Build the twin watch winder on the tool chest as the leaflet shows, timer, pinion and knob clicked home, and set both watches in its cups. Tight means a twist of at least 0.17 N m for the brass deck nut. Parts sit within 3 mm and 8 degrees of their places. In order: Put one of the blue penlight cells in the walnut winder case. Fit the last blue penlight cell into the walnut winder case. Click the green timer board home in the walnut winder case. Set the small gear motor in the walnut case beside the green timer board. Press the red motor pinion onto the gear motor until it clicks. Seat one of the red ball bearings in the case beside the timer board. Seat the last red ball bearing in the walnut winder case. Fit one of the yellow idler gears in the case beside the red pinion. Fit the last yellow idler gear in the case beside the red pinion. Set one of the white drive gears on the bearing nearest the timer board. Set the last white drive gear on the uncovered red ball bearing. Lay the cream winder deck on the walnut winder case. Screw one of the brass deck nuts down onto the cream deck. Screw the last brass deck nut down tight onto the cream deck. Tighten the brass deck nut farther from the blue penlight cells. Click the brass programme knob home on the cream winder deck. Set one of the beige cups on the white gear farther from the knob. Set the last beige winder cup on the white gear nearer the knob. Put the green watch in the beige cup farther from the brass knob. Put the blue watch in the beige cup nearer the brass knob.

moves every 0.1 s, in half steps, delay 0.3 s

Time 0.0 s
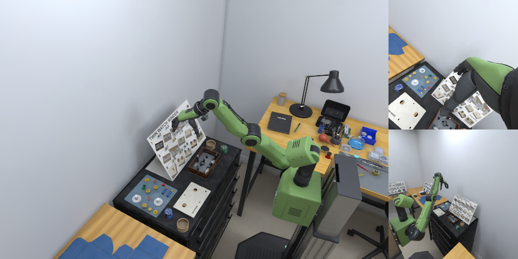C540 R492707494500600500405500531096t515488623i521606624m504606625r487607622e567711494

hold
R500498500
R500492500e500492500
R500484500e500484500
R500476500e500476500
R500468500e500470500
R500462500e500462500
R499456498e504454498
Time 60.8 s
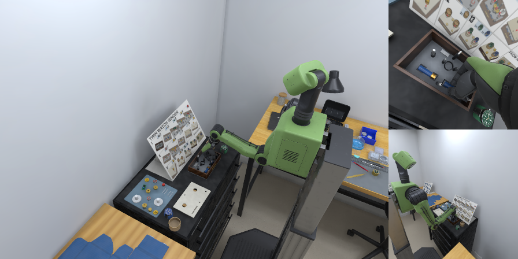C540 R530806542538590479420543542000t516537623i516558625m506544567r490541559e597765515

R502502504500504500500t500499500i500501500
Rt500498500i499502500
hold
hold
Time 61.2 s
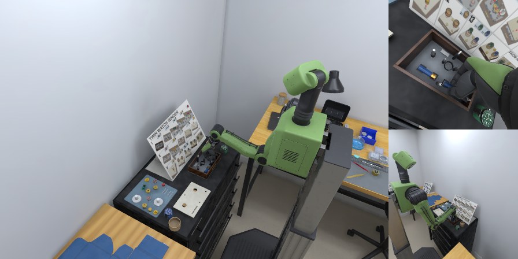C540 R530806542538590479421543543000t516537623i516558625m506544567r490541559e597765515

hold
R504490505
R504478505500504500500
R501482503
Rt500499500m500500501r500500501
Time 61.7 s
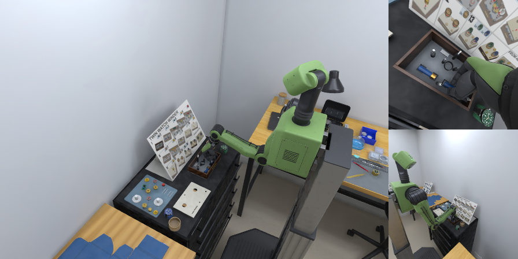C540 R530806542538590479421543543002t516535623i516560625m506544567r490541559e597765515

R499500497498502499500t500498500i500501500m500499503r500499504
R499500497t500497500i500502500m500499505r500499505
Rt499502501i500497501m500500506r500499505
R500500500t499502501
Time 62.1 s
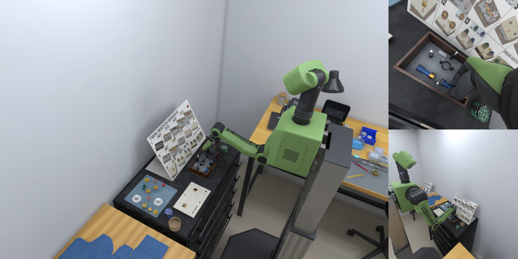C540 R531803543538590478422544544003t516534623i516560625m506544568r490541561e597765515

Rt499503501i500495500r500500502
Rt500505500i501493499
Rt500505500i501494500
R499500502t500505500i501495500m500500501
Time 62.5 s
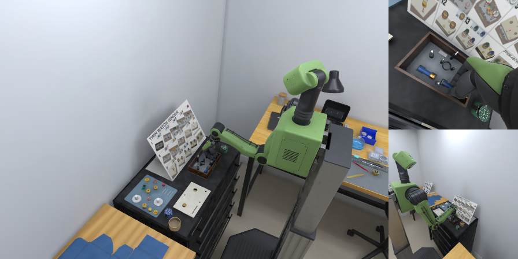C540 R531803543538590478422544544001t515535624i516558626m506543573r490540565e597765515

R499500502501500503500t500505500
R498502499506498510500t501505498i501494498
R498506499510498519500t501509497i502490497m500501498r500500497
R500510496513498526500i501491497m500500497
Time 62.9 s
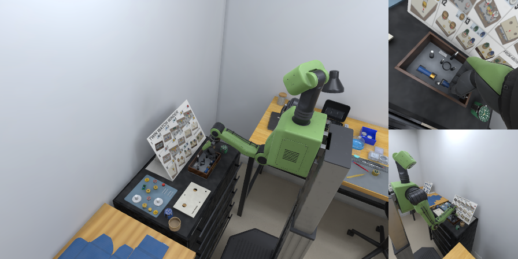C540 R531803543537590478422543544000t515539625i517553626m506543573r490540566e597765515

R505512496513498526500t500505498i500494498m500500497r500500497
R505508496508498518500m500500497r500500497
R502504497503500506500t501509497i502491497m500500497
Rt501513496i502488495m500500497r500500497
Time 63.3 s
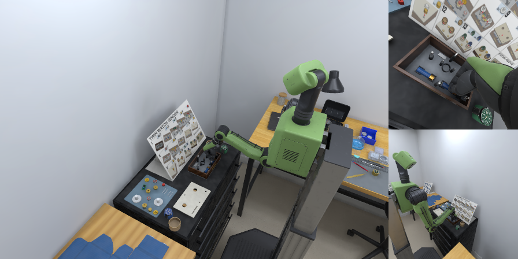C540 R530805543521597487415525546000t515540624i517551625m506543571r490540563e606767510

R500506500m500500497r500500497
R501502498
R503494499t501507497i501494498m500500501r500500501
R502484501t501497499i500504500m500500505r500500505
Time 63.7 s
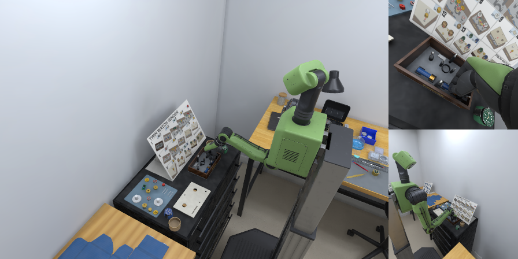C540 R530805543518598488414521546000t515540624i517550625m506543568r490540560e608767509

R499486502t501490500i498514501m500500506r500499506
Ri499511500m500500506r500500505
Ri499508500m500500502
Rm500500502
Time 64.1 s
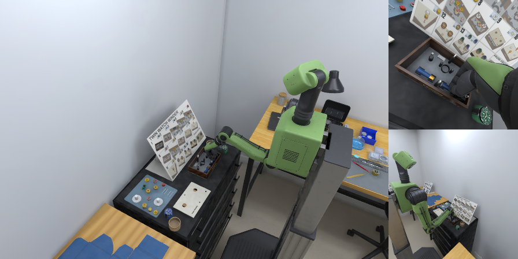C540 R530802543519598488414522546000t515538624i516555625m506543571r490540563e608767510

hold
R499504497497500494500
R498508496494500487500
R497512498491500483500t500499500
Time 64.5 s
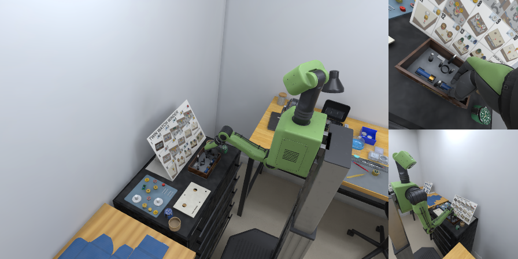C540 R530802543519598488414522546006t515532624i516562625m506543574r490540566e608767510

R497516498490500481500
R498516499489502480500
R497514501490502481500
hold
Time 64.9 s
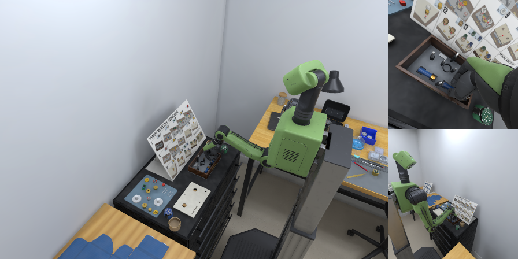C540 R530805542530594482417534544006t515532624i516562625m506543575r490540566e602766512

hold
hold
Rt500504500i500496500
hold
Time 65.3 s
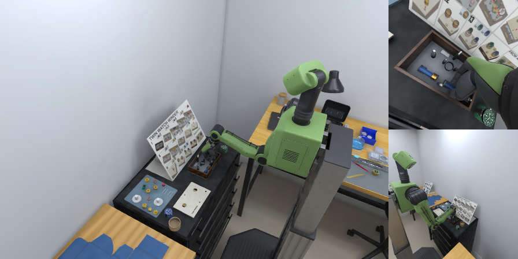C540 R530806542537590478421543543006t515531624i516562625m506543574r490540566e597765514

Rt500504500i500495500
Rt500504500i500501500
Ri500501500
R502502501498500499500t500504500
Rt500502499i501495499
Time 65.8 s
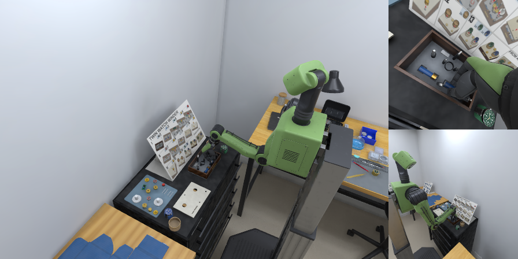C540 R530806542537590478421543543001t515535624i516559626m506543574r490540566e597765514

Rt500505498i501490497m500500498r500500498
Rm500500497r500500497
Rm500500497
Rt500506498m500500497r500500497
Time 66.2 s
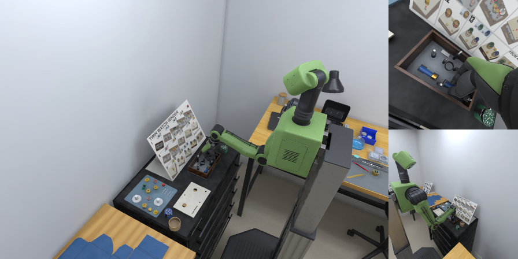C540 R530806542538590478421543543000t515537624i516559626m506543574r490540565e597765514

Ri501493498m500500497
Rr500501498
R502502501
R504502505500502500500m500501498r500501499
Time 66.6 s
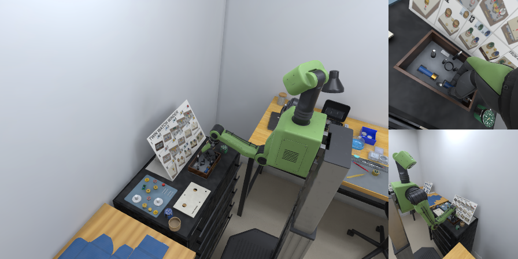C540 R530806542538590478421544543000t515536624i516558625m506543570r490540561e597765514

hold
hold
R504502505500500500500
hold
hold
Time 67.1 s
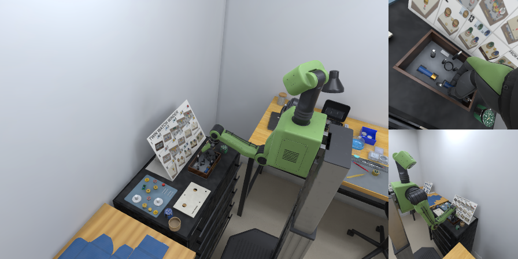C540 R530806542538590478421544543000t516536624i516557625m506544567r490541560e597765515

R502500501
hold
hold
hold
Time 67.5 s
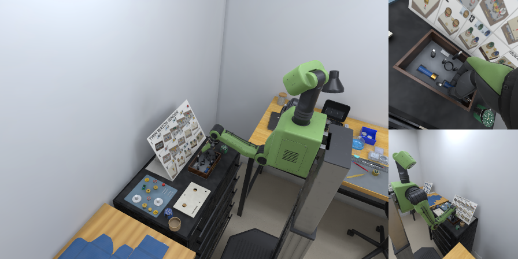C540 R530806542538590479421544543000t516536624i516557625m506544567r490541560e597765515

Rt500504499i501496499
R502502504t500501500i500499500
R504502505t500499500i500501500
Rt500497500i499502500
Rt500497500i500503500
hold
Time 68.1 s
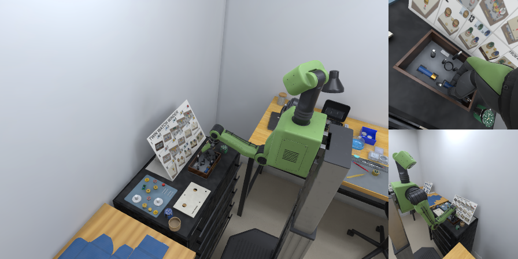C540 R530806542538590478421544543001t516536624i516558626m506544567r490541560e597765515

Ri500502500
Ri499502500
hold
Ri499502500
hold
Ri499502500
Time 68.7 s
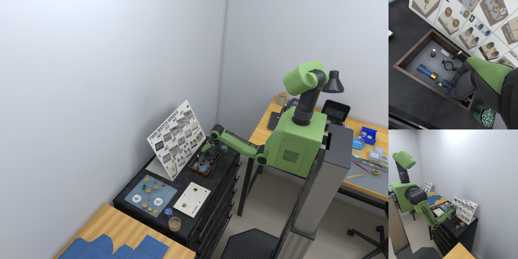C540 R530806542538590479421544542004t516533624i516561625m506544567r490541560e597765515

R503496502i499502500
R502484504500504500500
R501478503
R499484502i500499500
Ri500499500m500500502r500499502
R498500496t499499500i500500501m500499505r500499504
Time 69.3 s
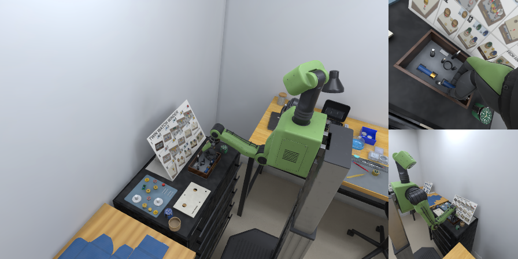C540 R531804543538590479421544543005t516533624i515562625m506544567r490541560e597765515

Rr500499505
Rt499504500i500495500m500500505r500500504
Ri501493499
Ri501493499r500500501
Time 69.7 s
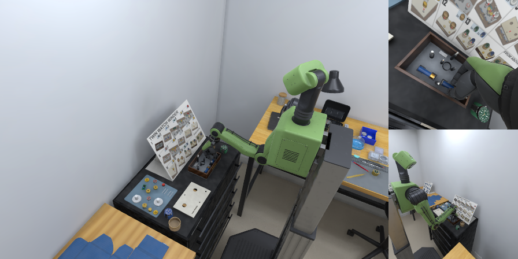C540 R531803543538590478421544544006t515532624i515562626m506543571r490540564e597765515

R500500500t500504500i501495500
Rt500504500i500496500
Ri500496500m500500501
R500502500502500504500t500504500
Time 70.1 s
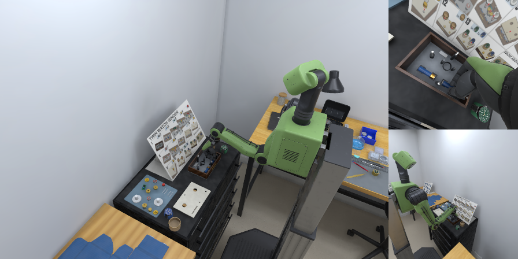C540 R531803543538590478421544544000t515536624i516555625m506543573r490540566e597765515

R498504499506500513500
R499508497510498522500t500505498i501495498m500501500r500500499
R502510497513498529500t501509497i502489497m500500497r500500497
R505510496513500526500t500505498i501494498
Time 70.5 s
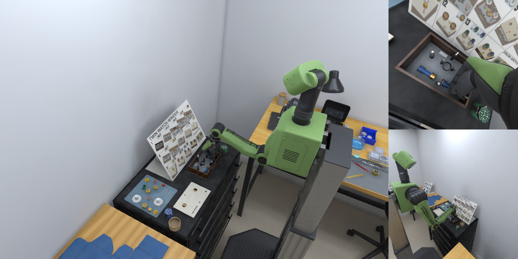C540 R530803543536591479420541544000t515540625i516553626m506543574r490540566e597765515

Ri501494498m500500497r500500497
Rt501507498i501492498m500500497r500500497
Rm500500497
Rm500500497r500501498
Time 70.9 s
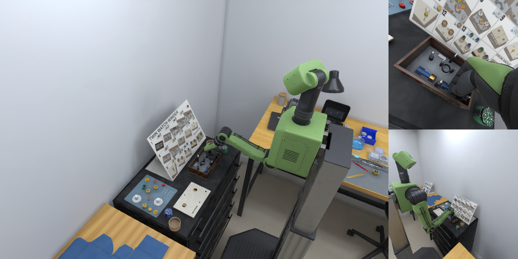C540 R530805543518598488414522546000t515541624i517551625m506543571r490540563e608767510

R501504498500500500500t501509497i501492497m500501498
R502504497t501507499i501496499m500500501r500501500
R500504496t501506499i501497499m500500503r500500502
R499504495498498499500i500498500r500499503
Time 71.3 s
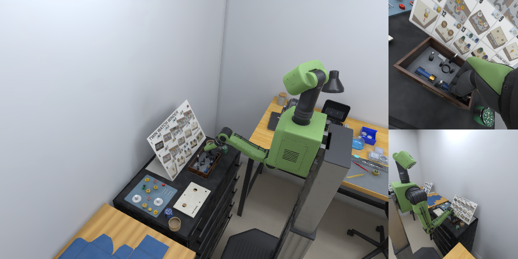C540 R530805543518598488414522546000t515540624i517550625m506543568r490541560e608767510

R499506495t501507498i500497499m500500503
Rt502514495i502487495m500500501
Rt502510497i502490496m500500498r500501498
hold
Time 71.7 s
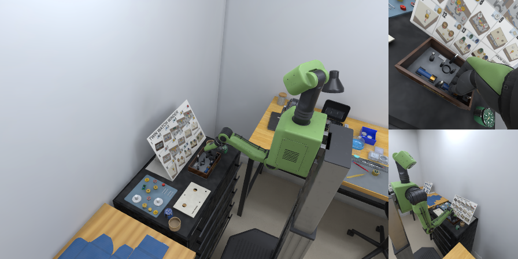C540 R530805542518598488414521546000t514540625i517552626m506543570r490540563e608767509

Ri501492497m500500497
R499498497r500500499
R499484497t502503498i500498499m500500501r500499501
R498466499t502494500i499507500m500500505r500499504
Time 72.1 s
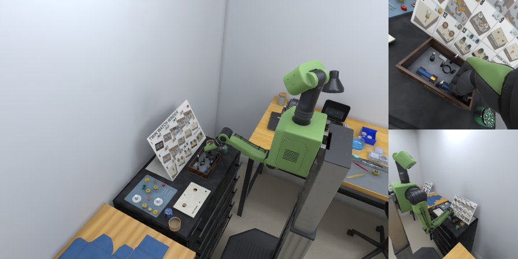C540 R530805542518598488414521546000t513541625i517551625m506544569r490541561e608767509

R500446500t501490500i498513501m500500506r500499505
R500438500i499510500
R500446500
R500462500
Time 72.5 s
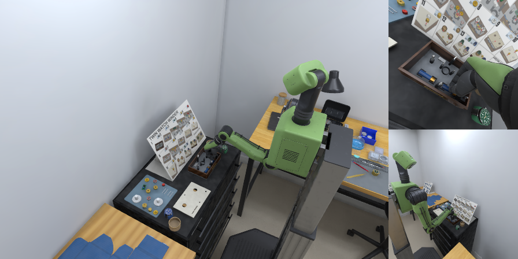C540 R530800542518598488414522545000t515539624i516554625m506543571r490540563e607767509

R500482500
R500494500
hold
hold
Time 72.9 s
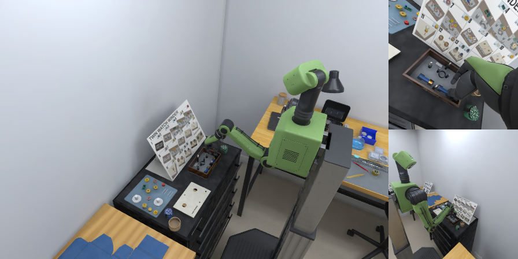C540 R530789542518598488414521545006t515532624i516562625m506544574r490540566e603767511

R499520502497500494500
R501538503494500487500
R501550505492502482500
R501552505492502482500
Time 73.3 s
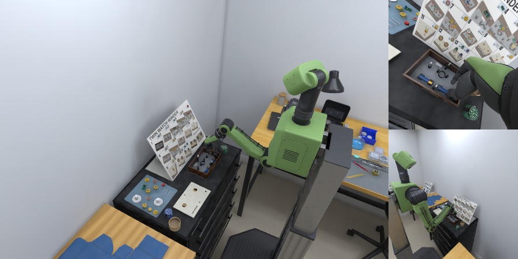C540 R530791542520597487414524545006t515532624i516562625m506544574r490540566e603766511

R500548504493502484500
R500540504494500487500
R499532502495500488500
R500524500496500491500
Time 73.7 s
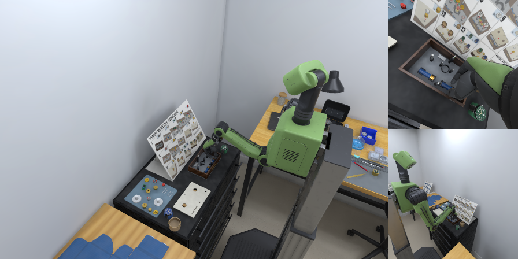C540 R531801543532593481418537544006t515532624i516562625m506544574r490540566e600766514

R501520503
hold
hold
Rt501498500
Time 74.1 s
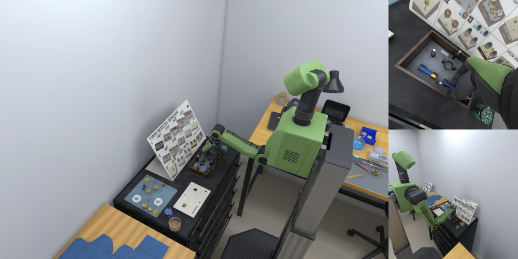C540 R531805542537590479420543543004t515533624i516562625m506542572r490540566e598765515

Rt500503500i500496500m500503504
Rt500504500i500495500m500502503
Ri500495500
Rt500504500i500500499
Rt500504500
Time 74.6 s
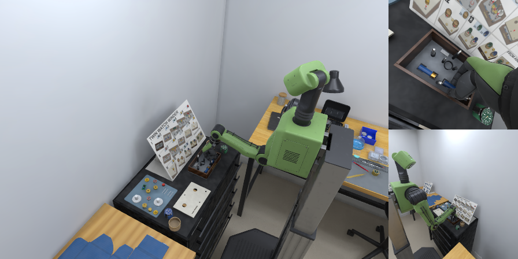C540 R531806542537591480420542543003t515533624i516561626m506541572r490540566e598765515

hold
Rt500504500
Rt500502499i500497499
Rt501506497i501493498m501502500r500500498
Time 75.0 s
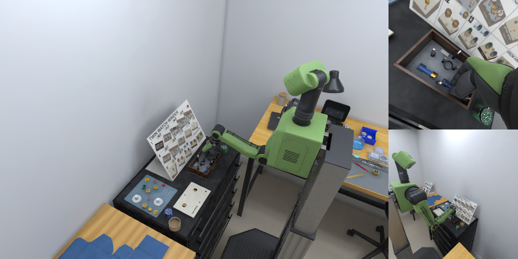C540 R531806543537591480420542543000t515538624i516561625m506541572r490540566e598765515

Rm501502499r500500497
Rt500505498m501501499
Rm501501499r500500497
R499506502m500502499
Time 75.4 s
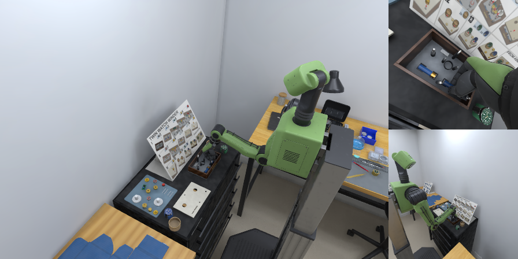C540 R531806543537591481420542543000t515540624i516560625m506542571r490540565e598765515

Rr500501498
hold
hold
R498506499
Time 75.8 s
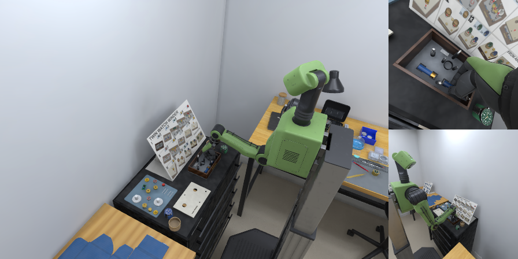C540 R531806543538591480420543543000t515539623i516559625m506542567r490540561e598765515

R497506498
R495506497
R496506495497502498500
hold
R496506495
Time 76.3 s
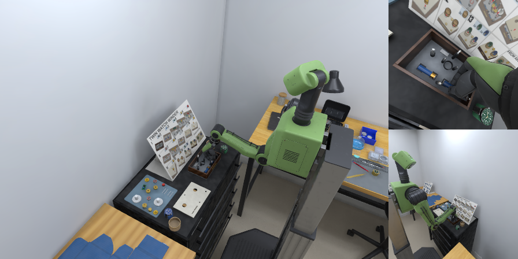C540 R531806543537590479420543543000t515539624i516559625m506543567r490541561e598765515

hold
hold
R496504495
R497502494
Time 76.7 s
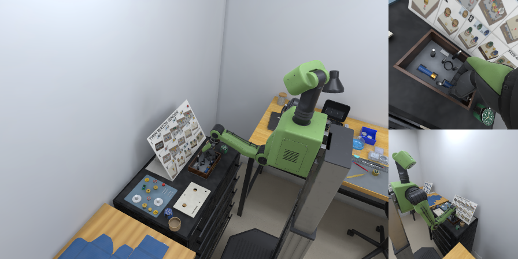C540 R530806542538590478421543543000t514539624i516559624m506543567r490541561e597765515

R497502494
R499500495499500502500m500501499r500501499
hold
hold
hold
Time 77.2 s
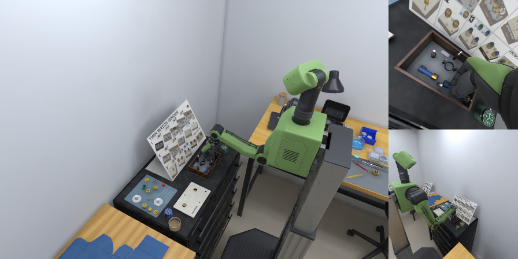C540 R530806542538590478421544543000t514540623i516557624m506543568r490541561e597765514

Rt501502500i500499500
R499500497t500499500i500501500
Rt500498500i500502500
Rt500498500i500502500
hold
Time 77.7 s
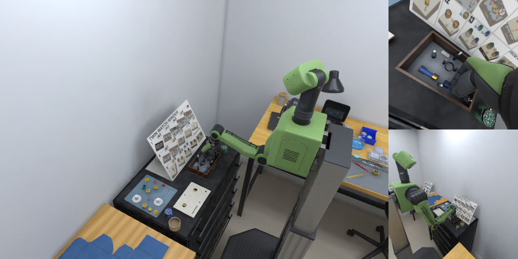C540 R530806542537590478421543543000t514541623i516558624m506544567r490542560e597765514

Rt500499500
hold
Ri500502500
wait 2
R498494499i500502501
R497484498i500502501
R497480498i500502500
